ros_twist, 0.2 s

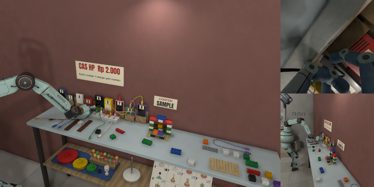R 515 -573 47, 91 -22 -36, 38 9 92, 21, tips 0 26 97, 14 4 133, -14 5 133. Base. Camera -866 -1158 829, 91 13 -39, 15 -99 4

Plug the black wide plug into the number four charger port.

twist: {linear: {x: 0.001, y: -0.002, z: -0.010}, angular: {x: 0.00, y: 0.00, z: 0.00}}
gripper: {position: 0.009}
thumb: {thumb_x: 0.000, thumb_y: 0.023, thumb_z: -0.021}
index: {index_x: 0.000, index_y: 0.000, index_z: 0.000}
middle: {middle_x: 0.000, middle_y: 0.000, middle_z: 0.000}
cmd_vel: {linear: {x: 0.000, y: 0.000}, angular: {z: 0.00}}
